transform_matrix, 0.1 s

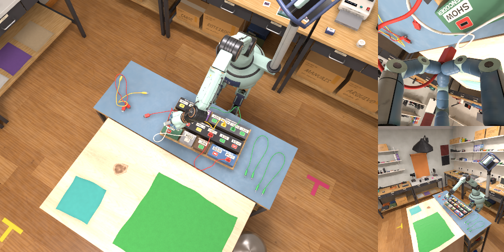R 598 -129 149, 20 -59 -78, 92 40 -7, 1, tips 0 -8 134, 9 4 129, -5 7 134. Base. Camera 1087 271 1626, -34 -18 -92, -52 85 2
matrix: -0.348 0.916 0.199 0.598 0.700 0.396 -0.594 -0.129 -0.623 -0.068 -0.779 0.149; gripper: 0.001; thumb: 0.000 -0.008 0.134; index: 0.009 0.004 0.129; middle: -0.005 0.007 0.134
base: 0.000 0.000 0.000

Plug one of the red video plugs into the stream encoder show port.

matrix: -0.417 0.904 0.097 0.605 0.702 0.387 -0.598 -0.118 -0.578 -0.181 -0.795 0.116; gripper: 0.000; thumb: 0.000 -0.001 0.129; index: 0.008 0.004 0.128; middle: 0.002 0.000 0.127
